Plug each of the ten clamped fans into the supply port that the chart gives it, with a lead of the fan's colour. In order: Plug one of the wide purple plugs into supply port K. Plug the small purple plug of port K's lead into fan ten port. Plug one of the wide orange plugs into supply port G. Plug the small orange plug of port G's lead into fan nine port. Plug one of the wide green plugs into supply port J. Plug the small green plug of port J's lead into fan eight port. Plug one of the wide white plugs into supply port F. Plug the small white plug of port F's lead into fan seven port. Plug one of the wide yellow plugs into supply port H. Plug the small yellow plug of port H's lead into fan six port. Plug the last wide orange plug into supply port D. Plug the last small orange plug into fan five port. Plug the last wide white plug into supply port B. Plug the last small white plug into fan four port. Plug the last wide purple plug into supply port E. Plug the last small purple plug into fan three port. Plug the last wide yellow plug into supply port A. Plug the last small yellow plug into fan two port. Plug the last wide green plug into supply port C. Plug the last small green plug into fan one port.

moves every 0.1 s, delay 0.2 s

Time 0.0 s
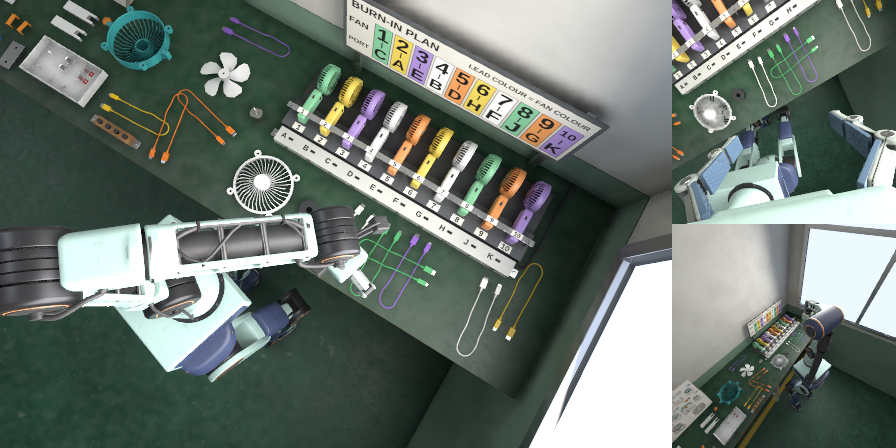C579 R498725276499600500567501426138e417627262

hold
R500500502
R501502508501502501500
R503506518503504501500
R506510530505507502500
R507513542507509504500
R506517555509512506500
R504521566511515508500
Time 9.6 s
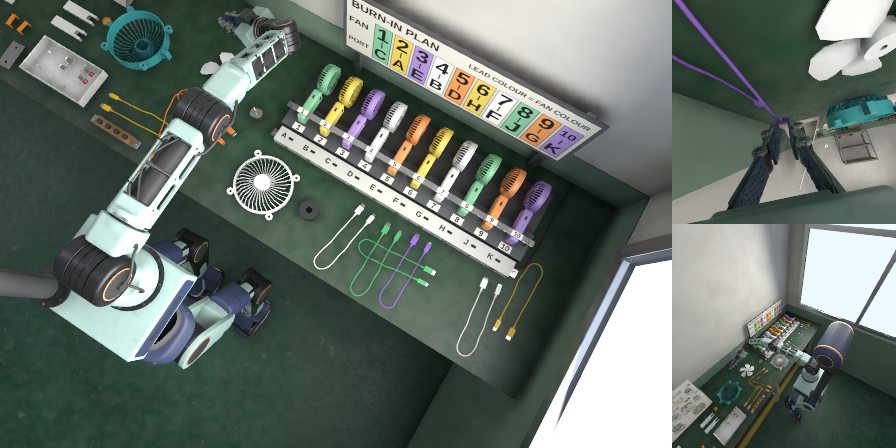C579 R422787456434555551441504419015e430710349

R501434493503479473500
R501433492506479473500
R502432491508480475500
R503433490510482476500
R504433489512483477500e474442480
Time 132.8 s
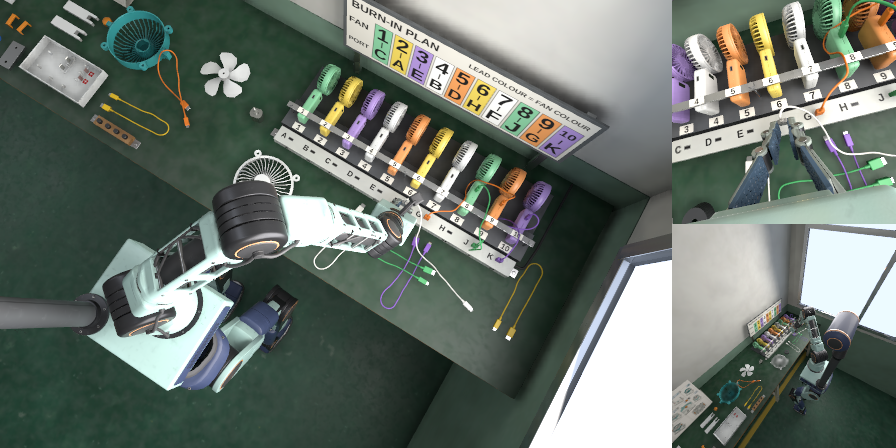C579 R540791317528586542584499447014e471658281

hold
hold
hold
hold
hold
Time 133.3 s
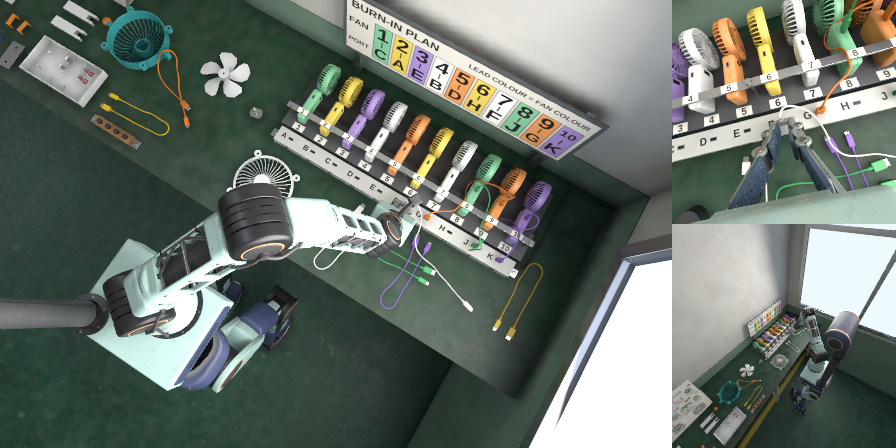C579 R540792317528586542584499446014e471659281

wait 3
R499502502
R499503504
R500505505
R502505504
R501504502
R500503500
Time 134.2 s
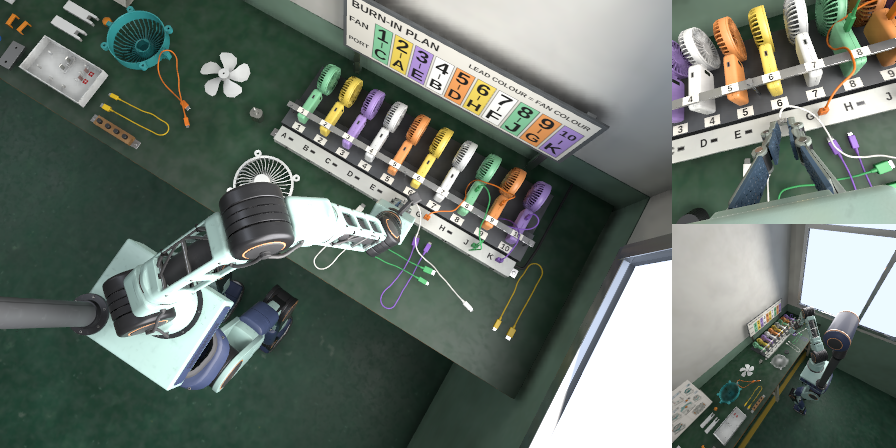C579 R540794319528586542584499446015e472660282

R500507500
R500510500
R500512500
R500514500
hold
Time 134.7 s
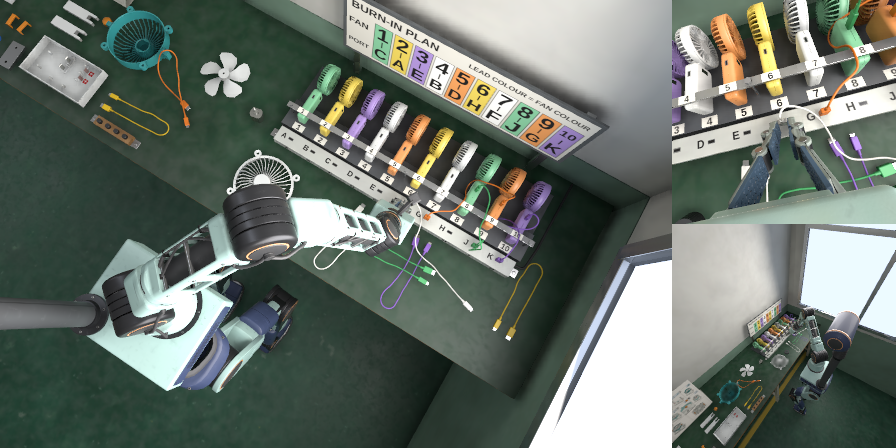C579 R540795319528586543584499446014e474661281

hold
R499504500
R499499500
R499498500
hold
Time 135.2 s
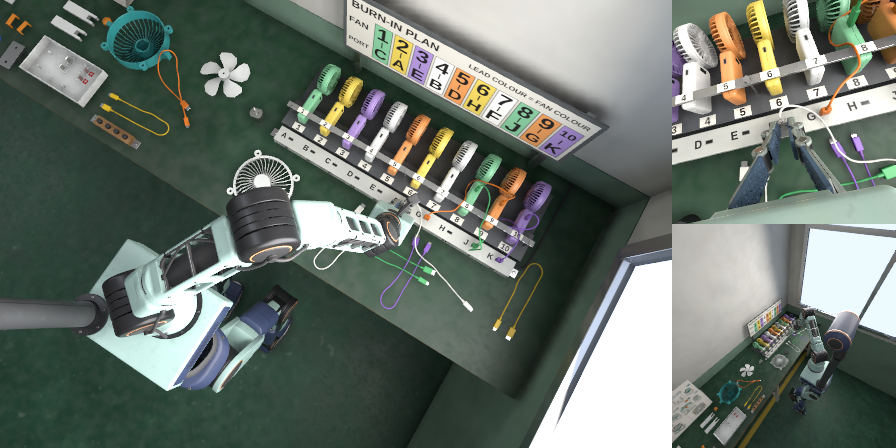C579 R540796319528586543584499446014e474661282

hold
R499498500500499500534
hold
hold
hold
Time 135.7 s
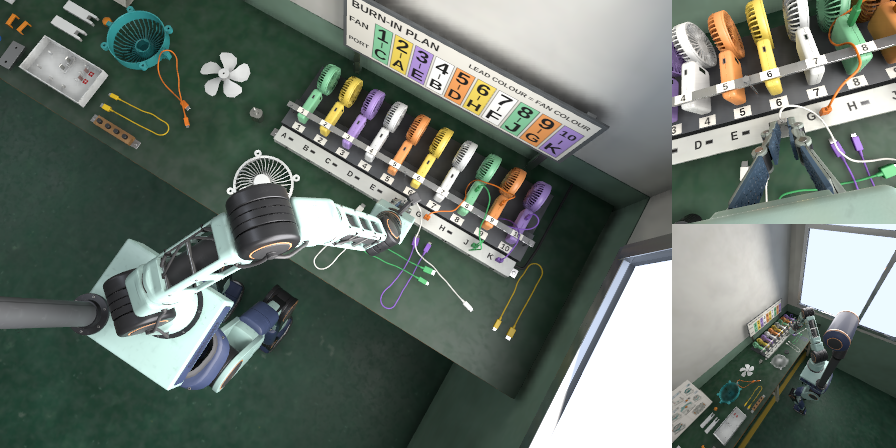C579 R540796319528586542585499447020e473661282

hold
hold
R499493498
R496479494
R496469486497499502500
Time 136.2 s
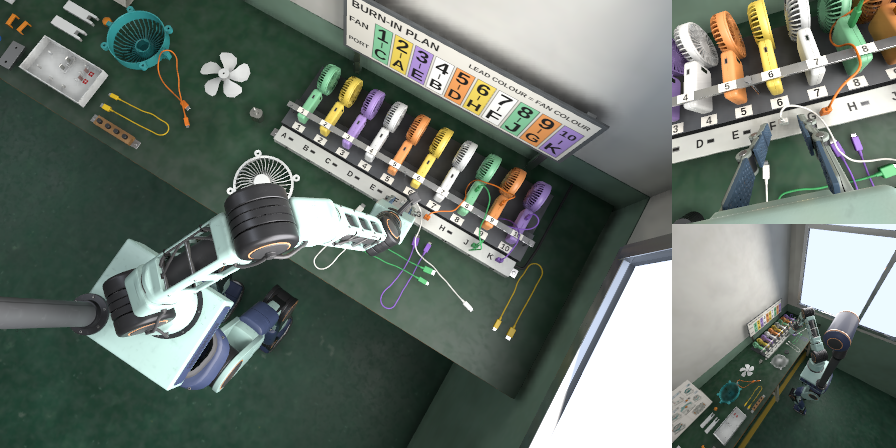C579 R540795319527586542585499447049e473660282

R498466476491496505500e476482514
R504476466483493508500e482496529
R511489457474490512500e495516540
R515499450467489513500e507533544
R517502448465488512500e512541541
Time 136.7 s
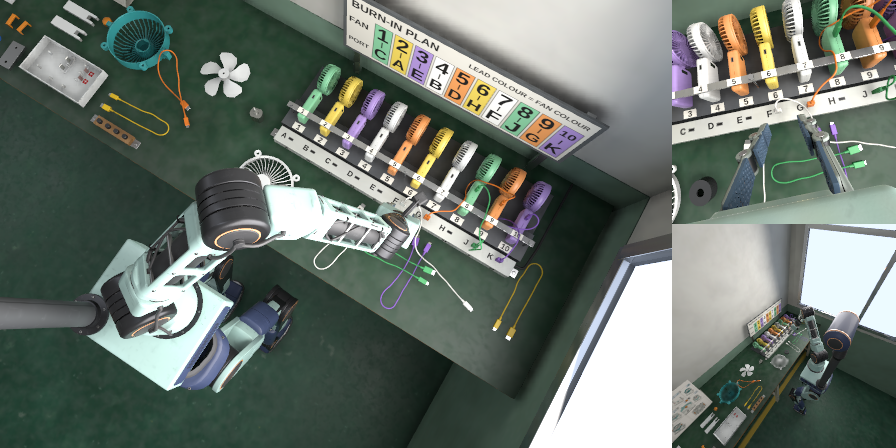C579 R540781307517594529589498454049e464656291

R519501450465486509500
R522501452466484507500
R525502456467481505500
R529501460469478503500
R532501465472475501500
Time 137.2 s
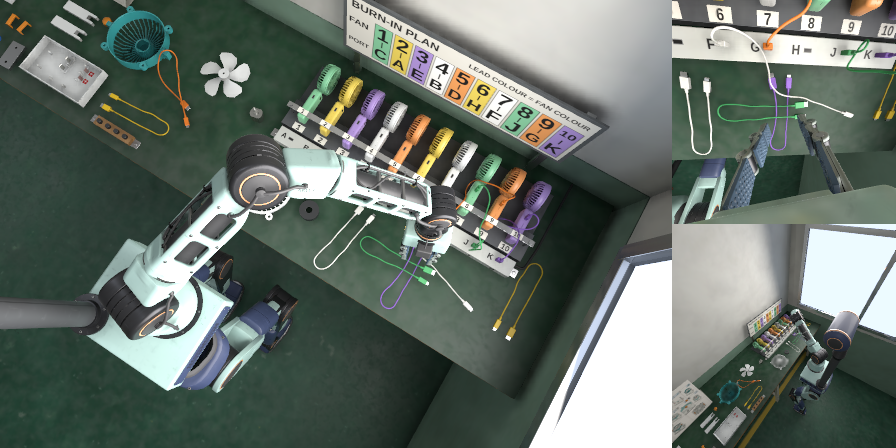C579 R550781280500595470598494482049e471678307

R535501470475472499500
R537501473477470498500e493527520
R538501474478468496500
R534507480482471495500
R527517487487478495500
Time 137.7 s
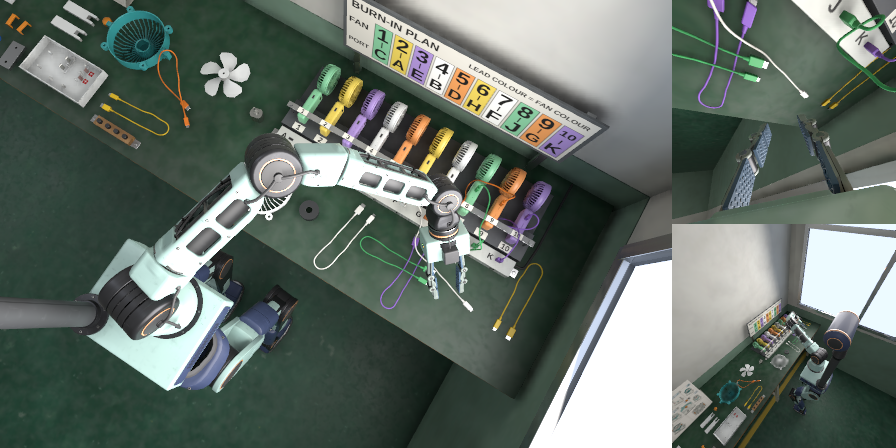C579 R568782263525572435594498533049e471694316

R519523493491486496500
R510521498
R503514501499498499500
R501508501500499499500
R500504501
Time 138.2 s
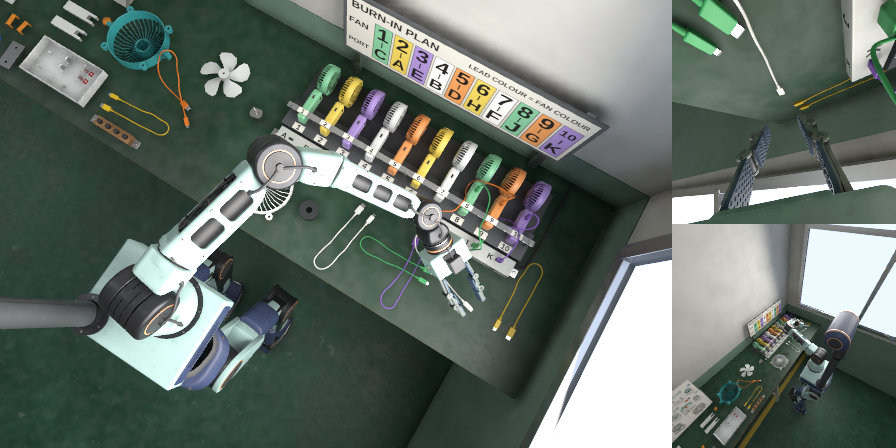C579 R579790257547558434581501558049e471706320

R500502500
hold
hold
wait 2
R502515500502499501481
R504529500503499502500
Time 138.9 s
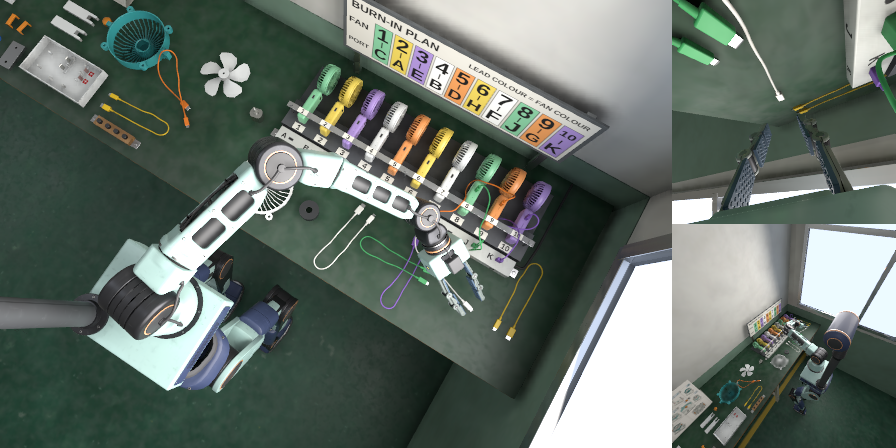C579 R579792258548558434581500559049e471707320

R504529500
R502522501501500501500
R500513501
R500507500
R500502500
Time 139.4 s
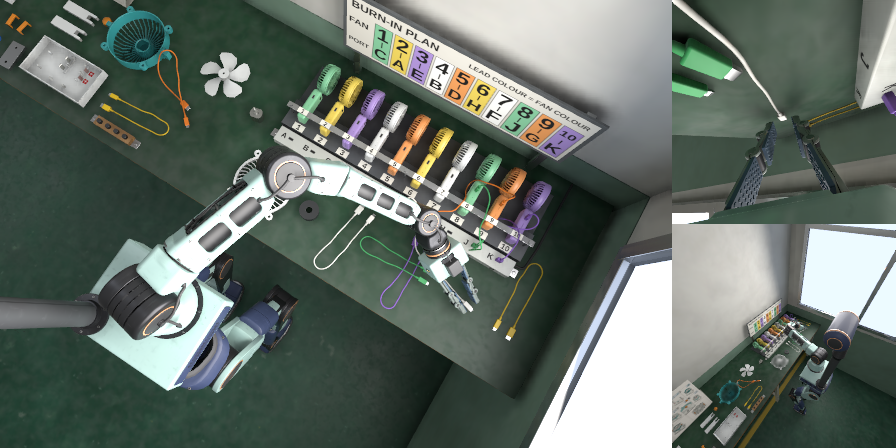C579 R580803258547561436581500559030e474714317

hold
hold
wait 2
R500501500500500500470
hold
hold
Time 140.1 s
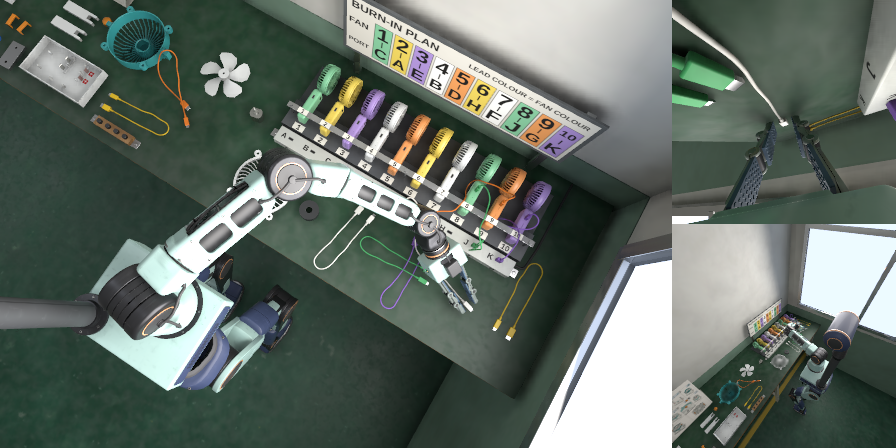C579 R580804258547561436581500559029e474715317

hold
hold
hold
hold
hold
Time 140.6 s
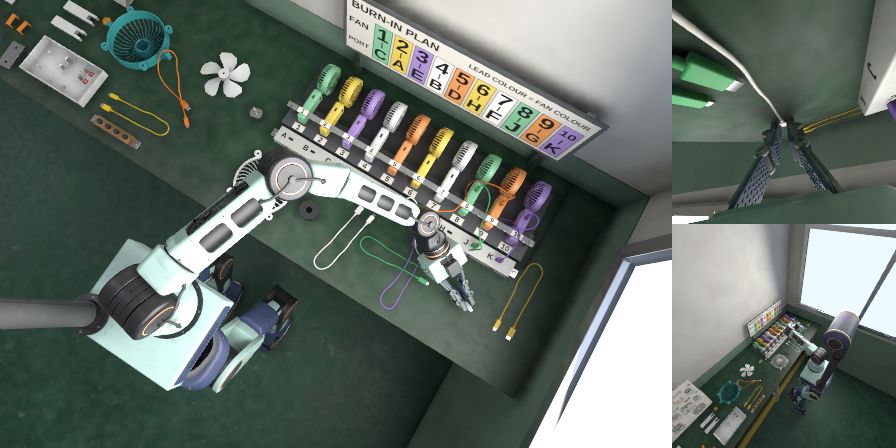C579 R580804258547561436581500559011e474715317

R500492500
R501478499
R499463501501503501500e497473500
R495454506503507503500
R488452516506515506500
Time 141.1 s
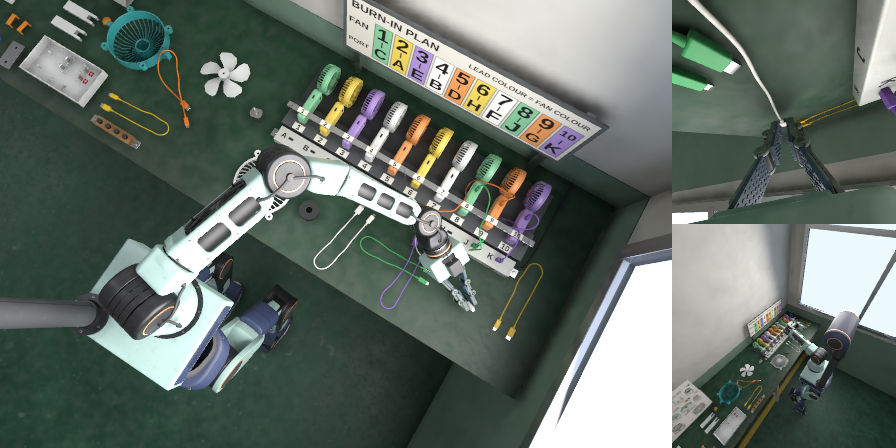C579 R580796258546561436581500558011e473708318

R480455526510524508500
R474456535514530509500
R471459540517533509500
R469459543519536508500
R468461542519536506500
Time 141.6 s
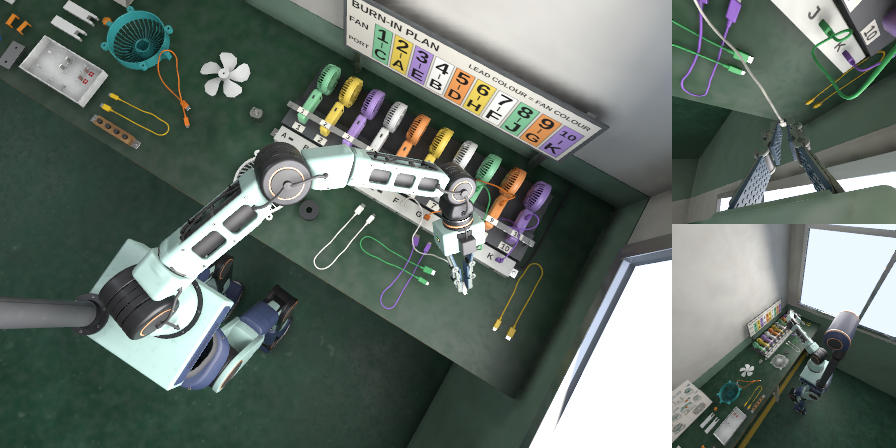C579 R569771273510578439598503519011e478693308

R468461542520536503500
R469461542520536501500
R470460543519536498500
R470460543519536496500e477451501
R470460545519537493500e463440507
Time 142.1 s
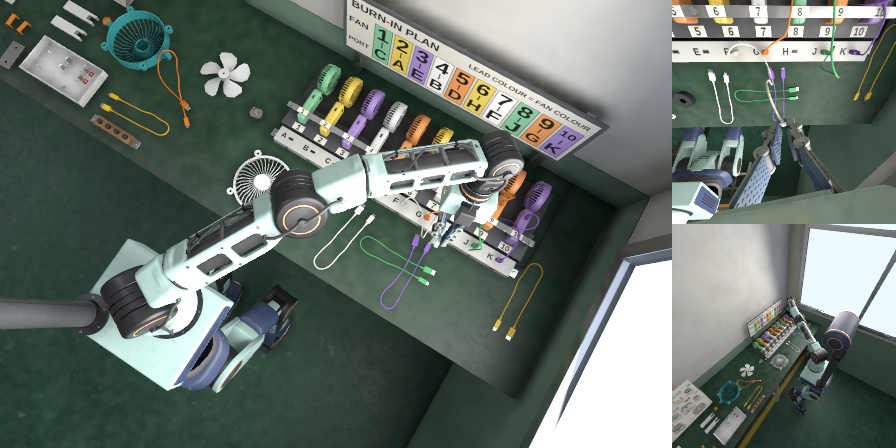C579 R554750296479595476590509457011e482685295

R472460544517537491500e451437507
R477463542515536489500e445442507
R484468540512537486500
R495478535509536484500
R507488532506536482500
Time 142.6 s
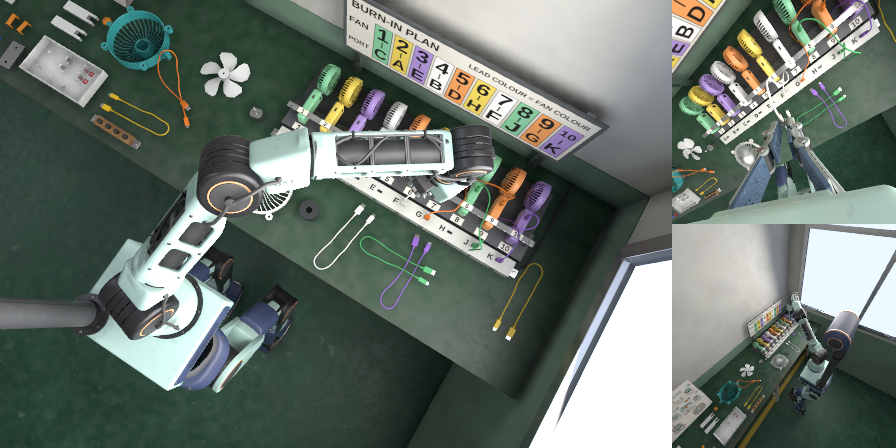C579 R541731319496599515546515412011e456654299

R521499526501535481500
R535510523497536480500
R546520518493534481500e494541552
R554527515490533481500
R552533514489529483500
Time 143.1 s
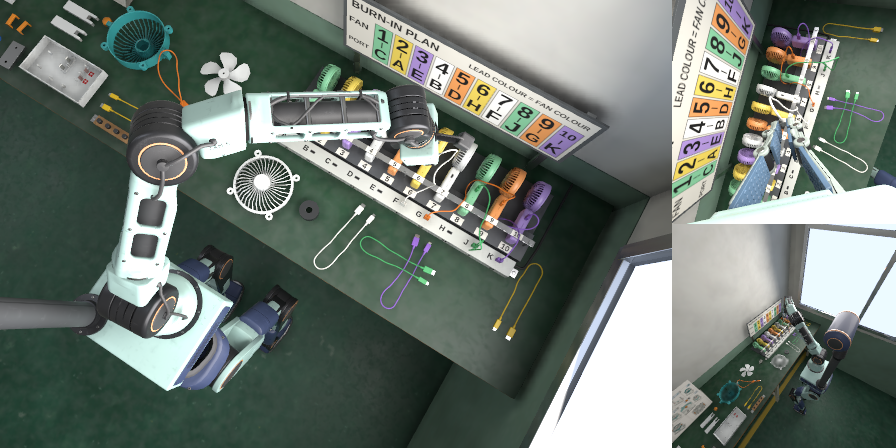C579 R554732332538592504486510401011e441656315

R543541513489525486500
R529547510491518490500
R513551508494510494500
R501549506497504497500
R494547506
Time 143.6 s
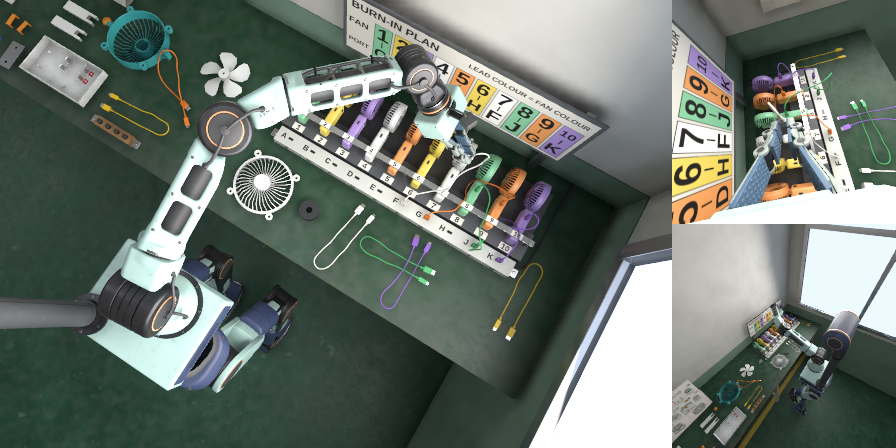C579 R572753338552580470449500414011e453692331

R492544505
R493540504e496523508
R495534503e498519505
R498525501e501512502
R499516500e502508501
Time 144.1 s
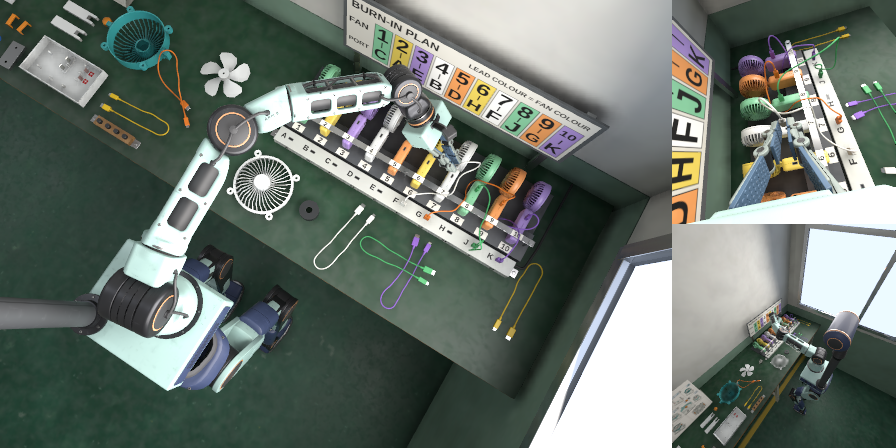C579 R569775341552579468448500414011e451704335

R500510500
R500505500
R500503499
hold
hold
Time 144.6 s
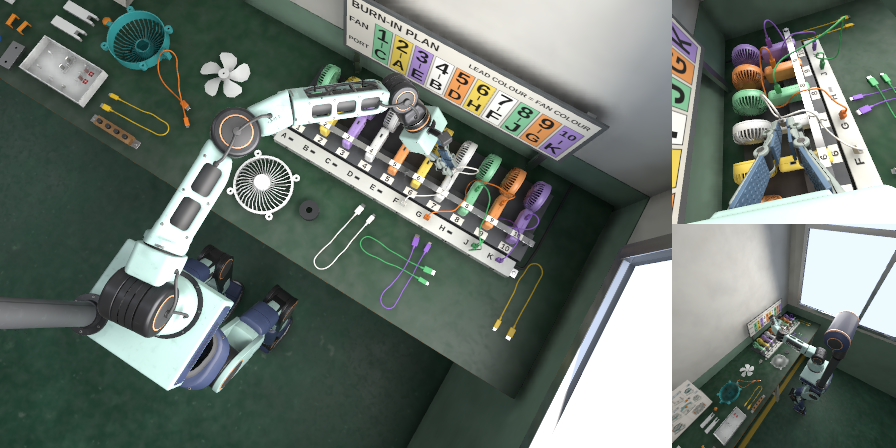C579 R569781341552579469448500414011e451707335

R500500500
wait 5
R500503500499501497500
R501505500497502494500
R502507499498502495500
R503506499
